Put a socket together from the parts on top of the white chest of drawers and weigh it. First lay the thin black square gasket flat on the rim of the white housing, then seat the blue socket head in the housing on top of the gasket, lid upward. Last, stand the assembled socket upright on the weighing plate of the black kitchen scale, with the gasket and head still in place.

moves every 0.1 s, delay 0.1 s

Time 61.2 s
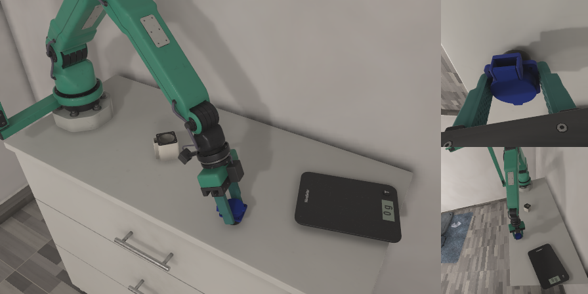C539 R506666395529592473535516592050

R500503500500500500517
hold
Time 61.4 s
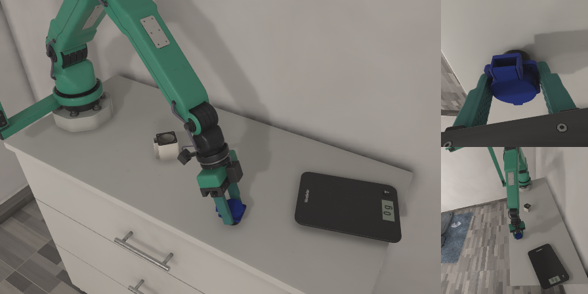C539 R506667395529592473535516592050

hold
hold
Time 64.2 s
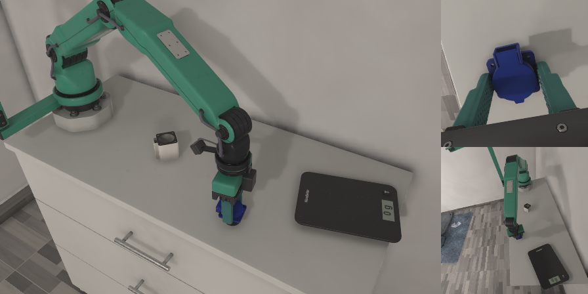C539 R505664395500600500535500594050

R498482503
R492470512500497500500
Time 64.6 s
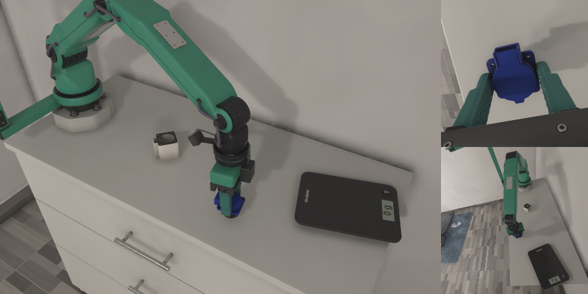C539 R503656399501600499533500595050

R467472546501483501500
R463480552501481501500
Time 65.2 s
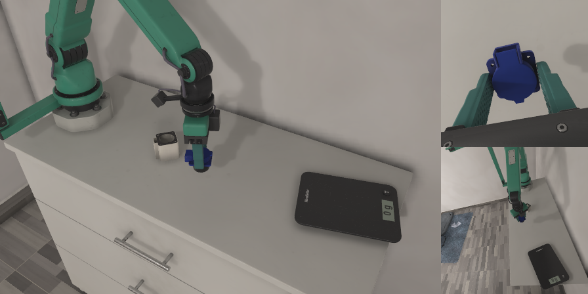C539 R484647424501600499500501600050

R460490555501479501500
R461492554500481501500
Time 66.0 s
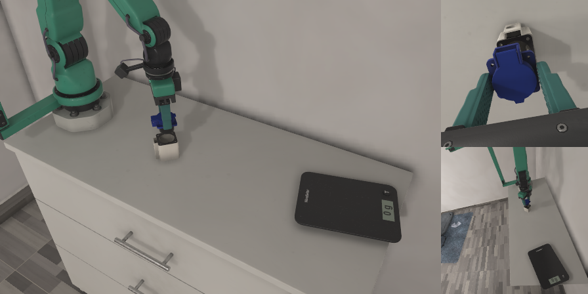C539 R464644452500600500472500596050

hold
hold
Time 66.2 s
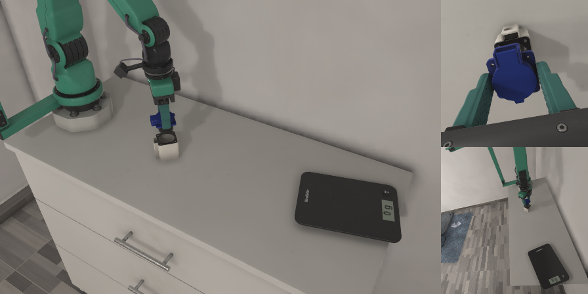C539 R464644452500600500472500596050

hold
R500508499
R500516499
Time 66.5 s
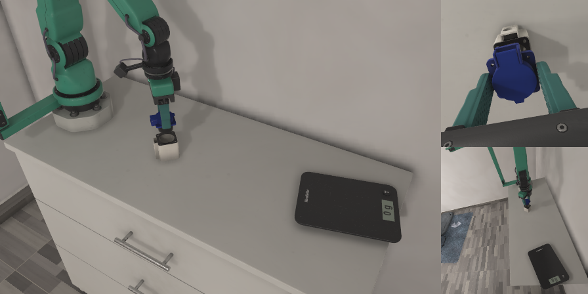C539 R464644452500600500472500596050

R500522500
R500522500
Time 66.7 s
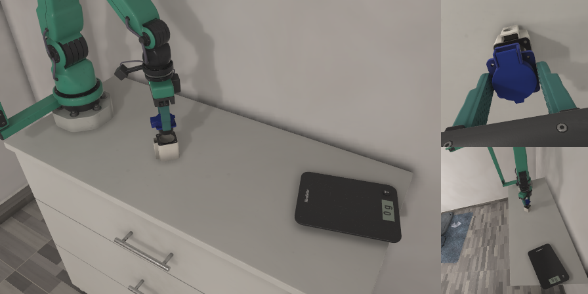C539 R463647452500600500472500596050

R500522500
R500521500
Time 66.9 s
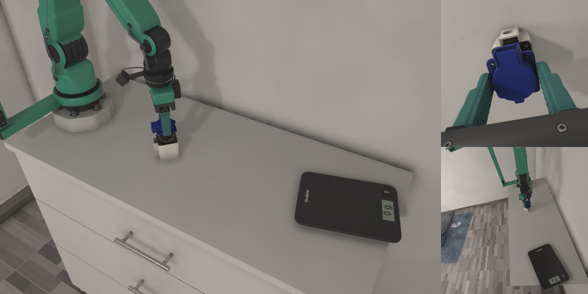C539 R464651452500600500473500596050

R500518500
R500513500
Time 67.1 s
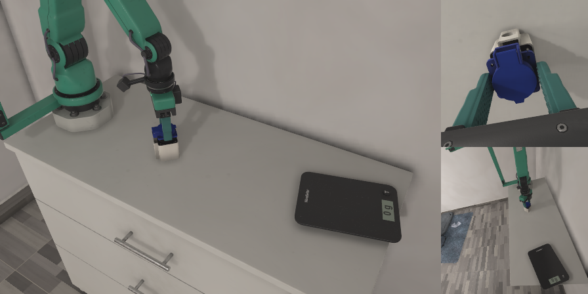C539 R464655452500600500472500596050

hold
hold
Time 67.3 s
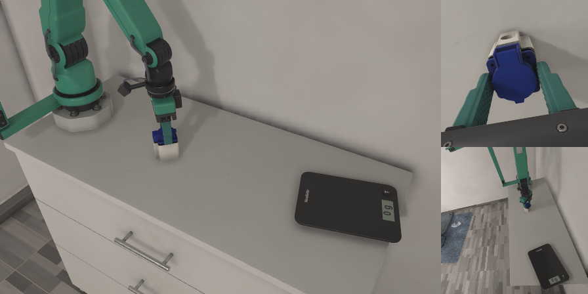C539 R464657452500600500473500596050

hold
hold
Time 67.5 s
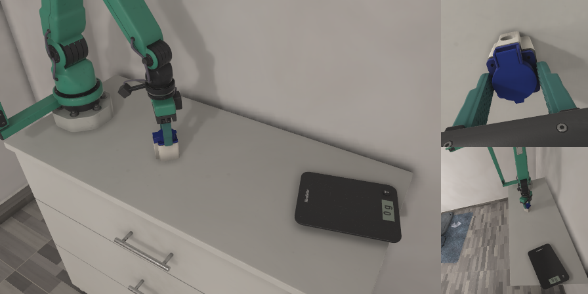C539 R464657452500600500473500596050

R500500500500500501513
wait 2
R500500500500500500500
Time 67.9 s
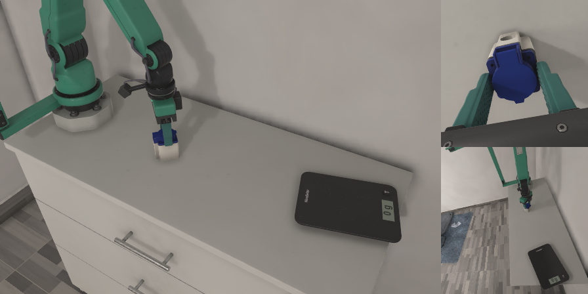C539 R464657452500600500473500596063

R500505500
R500514500
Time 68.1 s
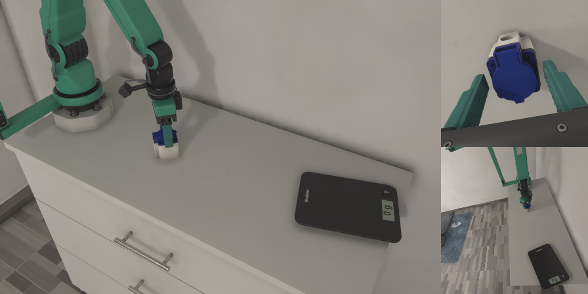C539 R464657452500600500473500596063

R499520500
R500522500
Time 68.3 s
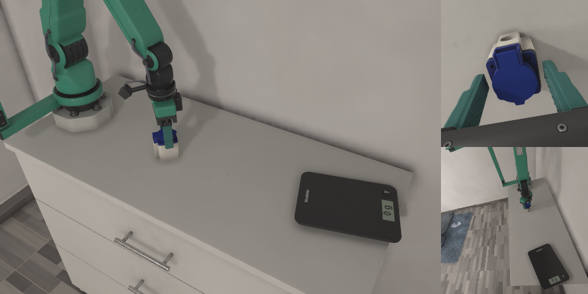C539 R464660452500600500473500596063

R500517500
R500510500
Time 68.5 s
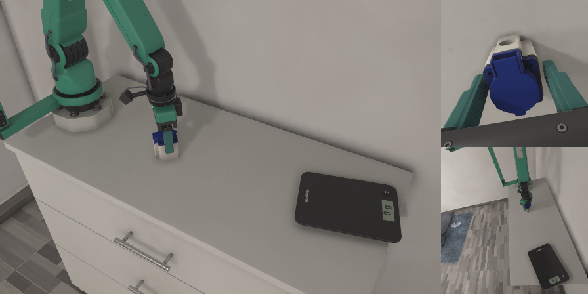C539 R464664452500600500473500596063

hold
hold
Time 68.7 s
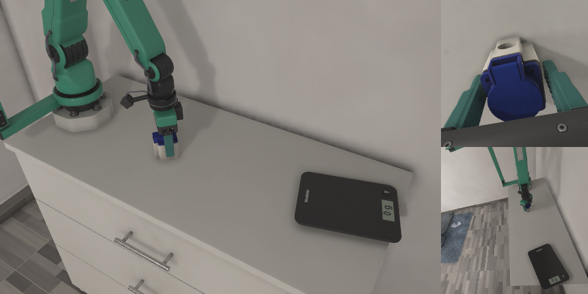C539 R464665452500600500473500596063

hold
R500500500500500500484
hold
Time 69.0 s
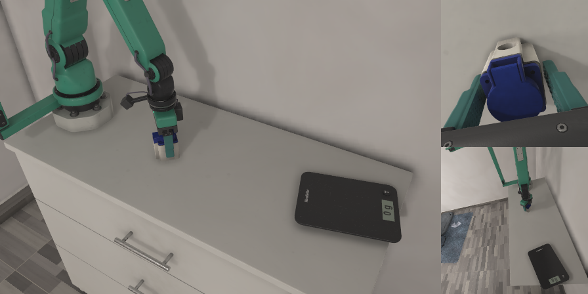C539 R464665452500600500473500596063

hold
hold
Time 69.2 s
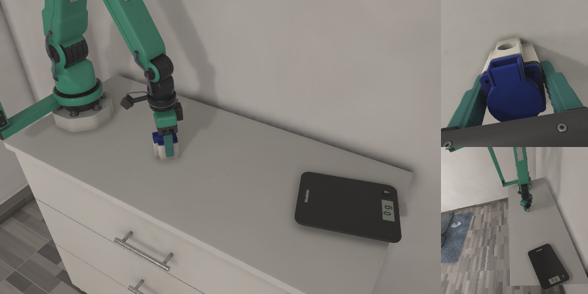C539 R464665452500600500473500596052

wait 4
R505491498
R514484494500502500500
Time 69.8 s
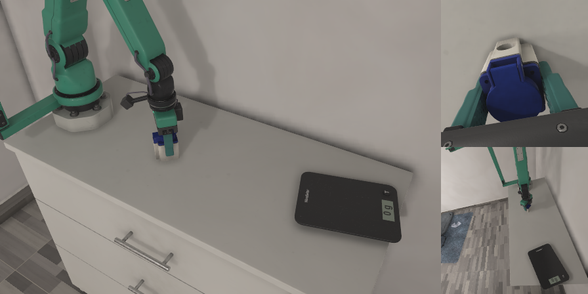C539 R464665452500600500473500596052

R531481486500507500500
R546484479500513500500
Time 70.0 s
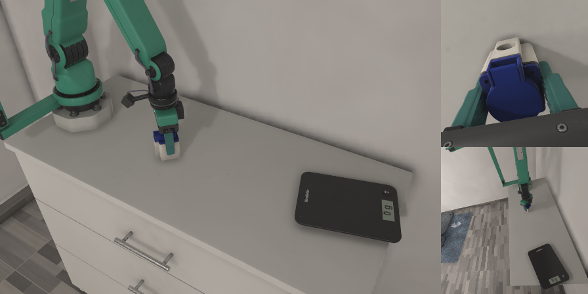C539 R466662451500600500474500596052

R558491473500520500500
R563496471500525500500
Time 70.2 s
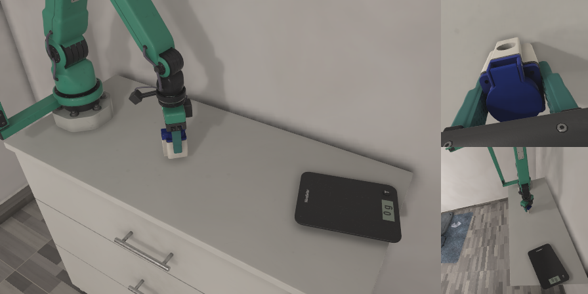C539 R474660447500600500482500598052

R565499470500528500500
R565500470499528500500
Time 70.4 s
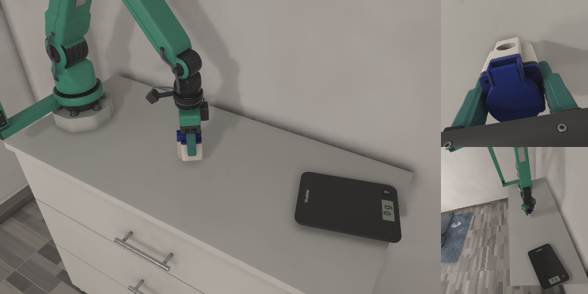C539 R485659442499600500497499600052

R565501470499528499500
R565502470499528499500
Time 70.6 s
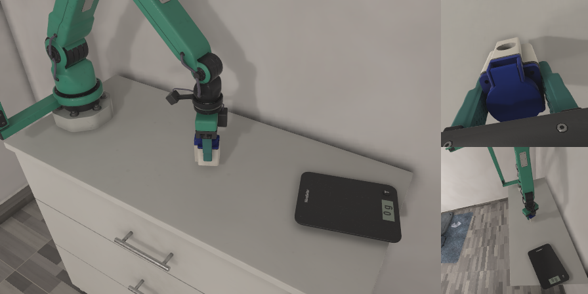C539 R497659437499600501514500599052

R564503471499527499500
R562505472500524500500
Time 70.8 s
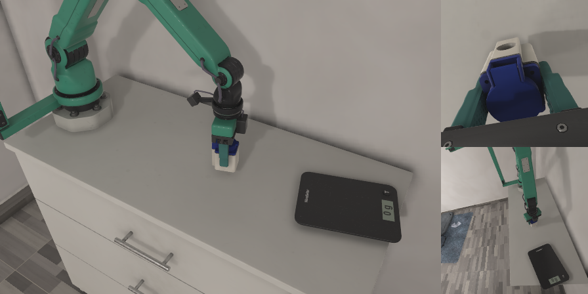C539 R508659432499600500530500595052

R554510475500518500500
R543515480500511499500
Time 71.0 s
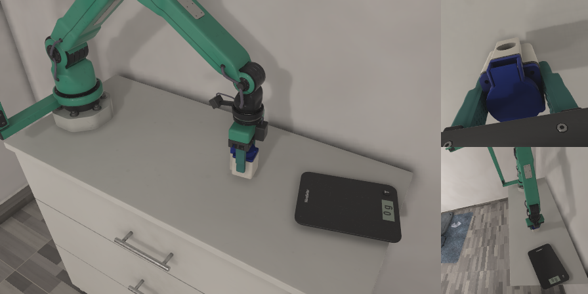C539 R518660428499600501543500590052

R527515487
R514513494
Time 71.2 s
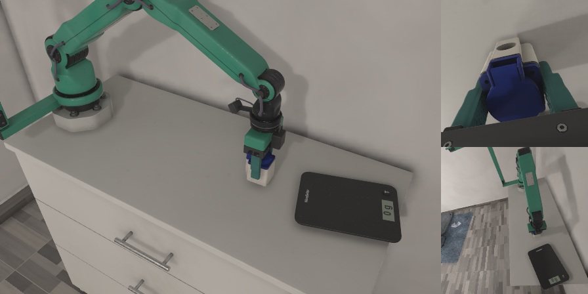C539 R525663425499600501549500587052

R505508498
R501504499500500500510
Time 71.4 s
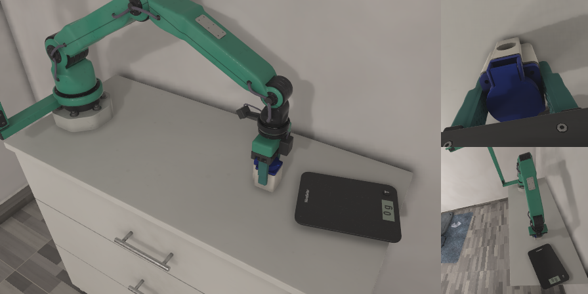C539 R527665424500600500549500587052

hold
R500502500500500500500
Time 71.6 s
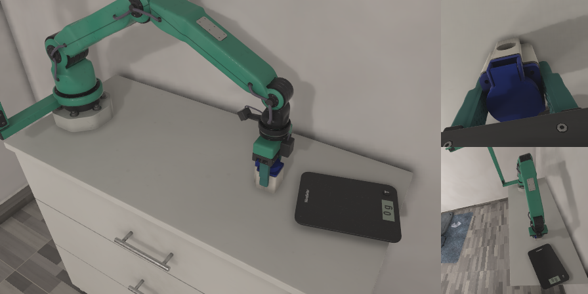C539 R528665424500600500549500587052

hold
R500500500499500499500
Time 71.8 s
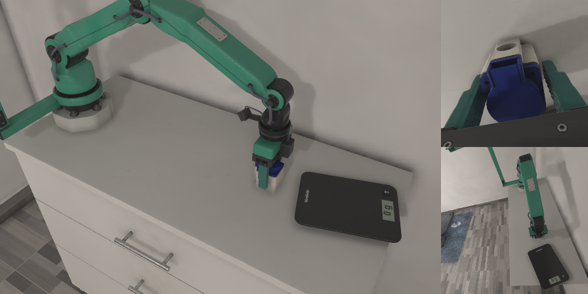C539 R528666424500600500549500587062

R501500499496500494500
R503500498492500487500
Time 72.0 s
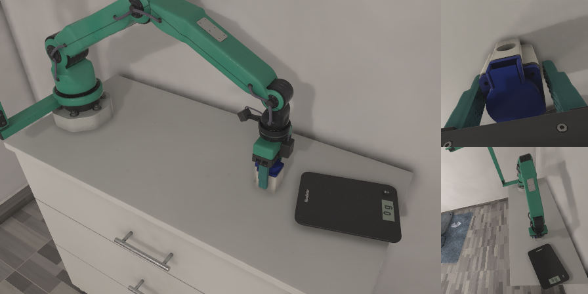C539 R528666424501600500549500587062

R505500497489500482500
R505499497488500479500
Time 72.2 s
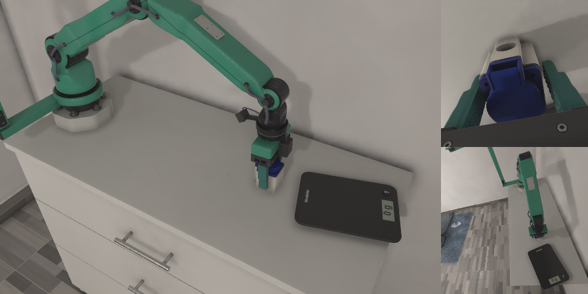C539 R528666423509599495549500587062

R505499497488500479500
R505499497488500479500
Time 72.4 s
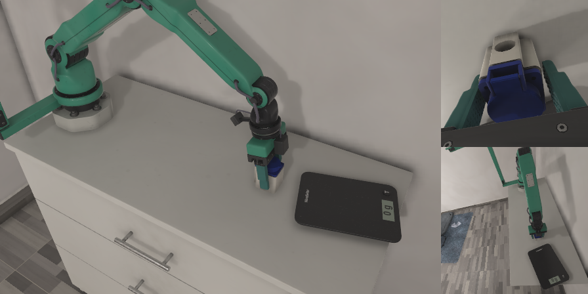C539 R529666423521597488549500587062

R505499497487500479500
R505498498488500479500
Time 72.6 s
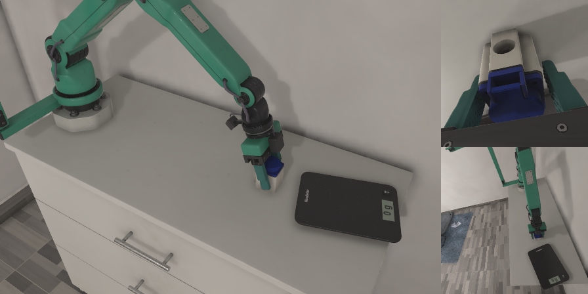C539 R530666422533593481549500587062

R503498498491500485500
R502498499495500492485
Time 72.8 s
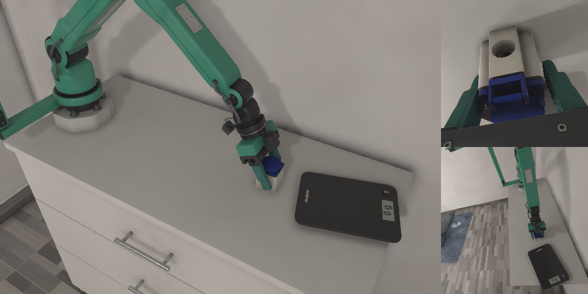C539 R531666422544586475549500587062

hold
R500500500
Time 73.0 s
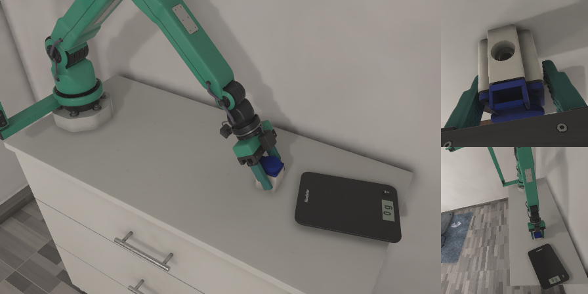C539 R531665422548584473549500587062

hold
hold
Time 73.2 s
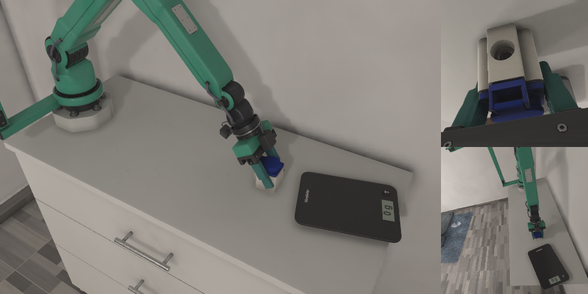C539 R531665422548584473549500587052

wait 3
R503489499
R508478496
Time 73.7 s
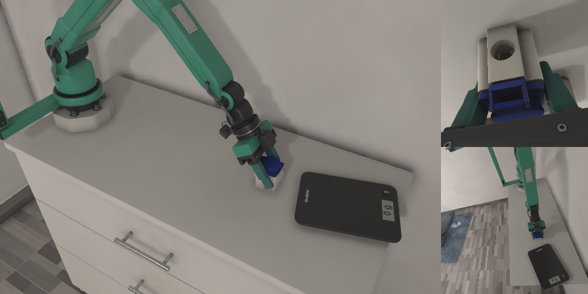C539 R531665422547584473549500587052

R524469489
R540470482500499500500
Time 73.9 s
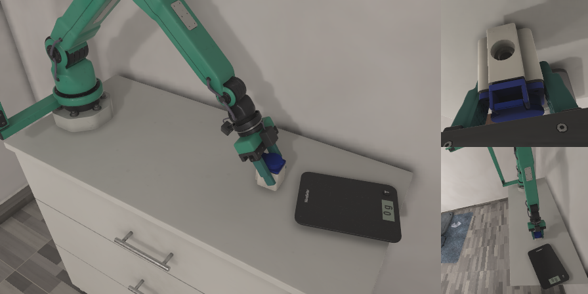C539 R534660420548584473549500587052

R551479477
R555488475
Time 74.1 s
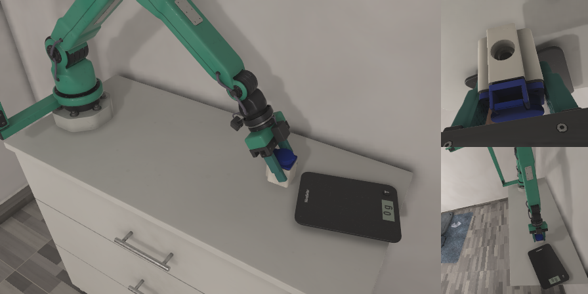C539 R542655417547584474549500587052

R552496476499499499500
R548500478499499499500
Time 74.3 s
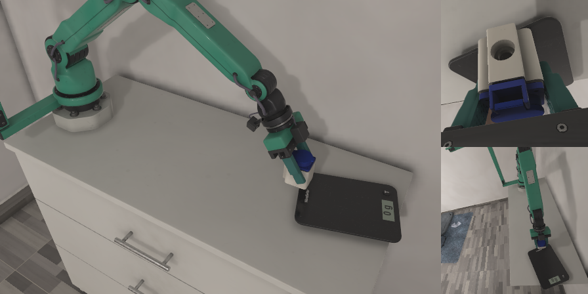C539 R552654413547584474548500588052

R544502480
R537505483
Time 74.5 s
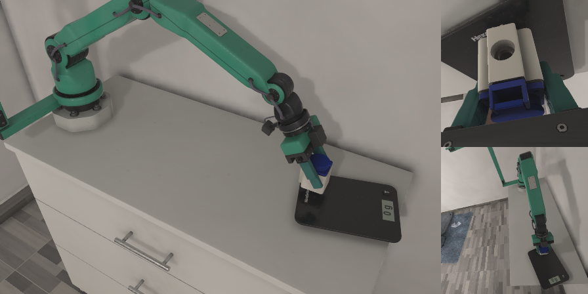C539 R559655409548584474548500588052

R529508487
R518508491
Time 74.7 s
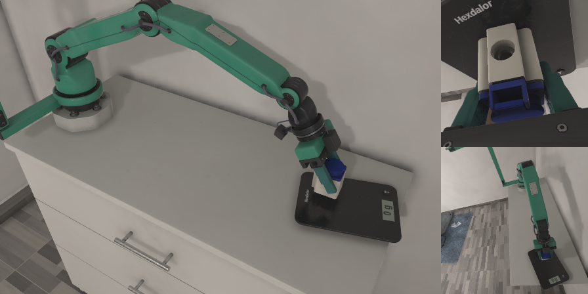C539 R565656407548584474547500588052

hold
R503501498
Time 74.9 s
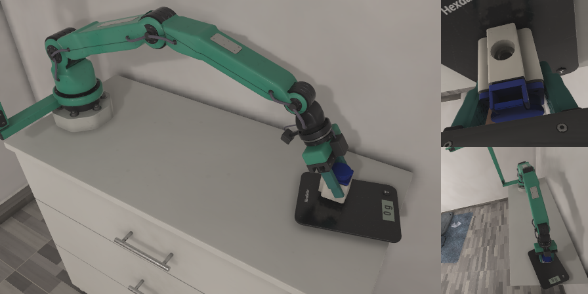C539 R567657406548584474547500588052

hold
hold
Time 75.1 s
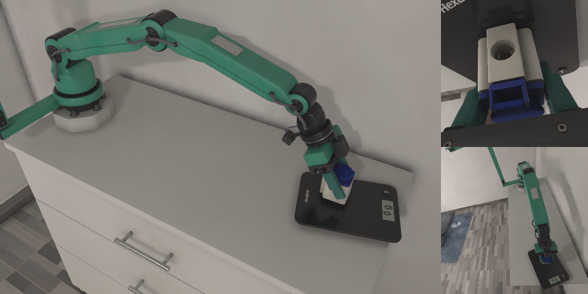C539 R567657406548584474547500588052

R500505500
R500510500
R500512500
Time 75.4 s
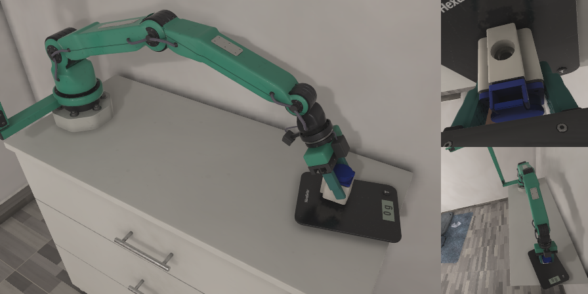C539 R567659406548584474547500588052

R500509500
hold
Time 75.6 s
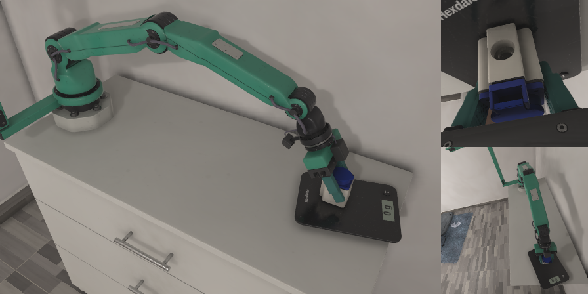C539 R567660406548583474547500588052

hold
hold
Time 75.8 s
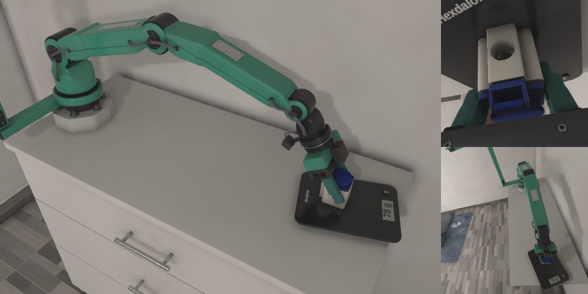C539 R567661406548583474547500588052

hold
R500501500500500500520
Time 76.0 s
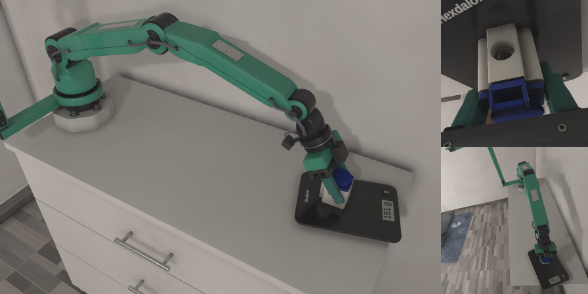C539 R567661406548583474547500588052

hold
hold
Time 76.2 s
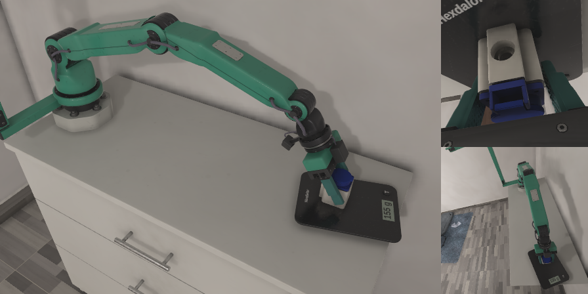C539 R567661406548584474547500588072

hold
R499499501
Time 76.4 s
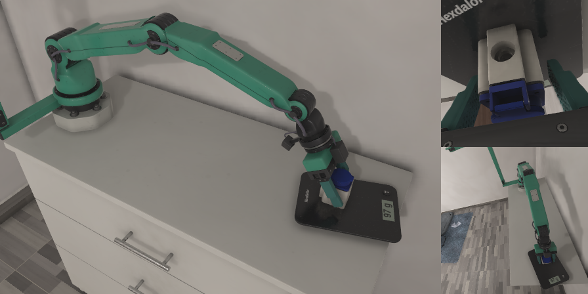C539 R567661406548584474547500588072

R496492503
R491483506
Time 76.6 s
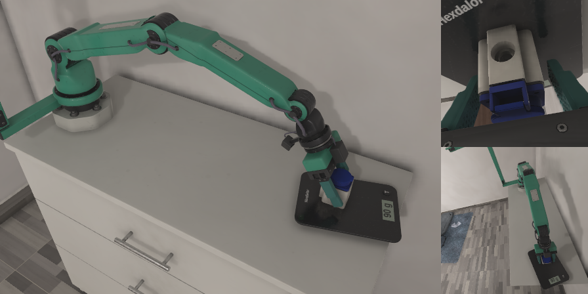C539 R567660406548583474547500588072

R484471509
R478462512
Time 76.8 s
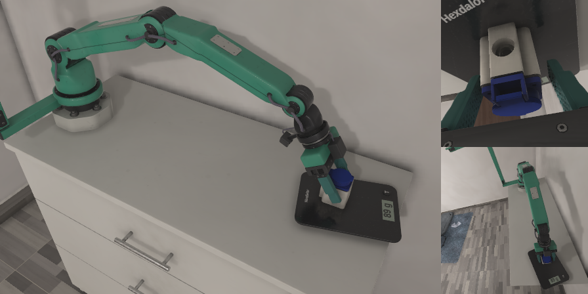C539 R565656407549583474547500588072

R475457513
R476458513
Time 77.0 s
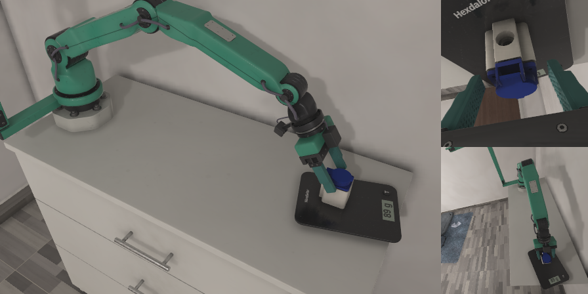C539 R560649409549583474547500588072

R480467511
R486476508
